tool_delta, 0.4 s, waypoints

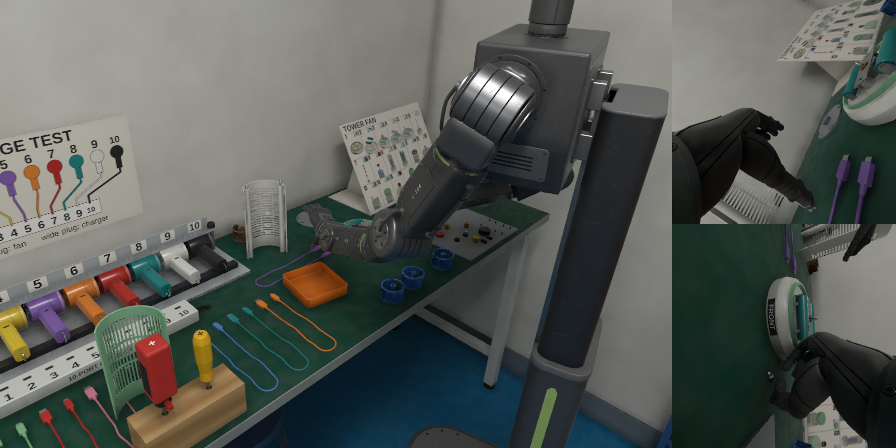R 201 762 1351, 10 83 55, -98 0 18, 5, tips 14 27 90, 15 52 91, 5 36 62, -8 34 56, -18 33 50. L -44 696 1251, -42 71 56, 0 62 -79, 81, tips 13 10 103, 18 -89 104, 3 -90 105, -11 -90 102, -24 -88 86. Base. Camera 1582, 1 48 88, 100 -2 0

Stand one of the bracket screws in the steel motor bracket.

R507500509500476501501t500500500i500500500m500500499r500500499l500500500 L500500501499500500500t500500500 B501500500
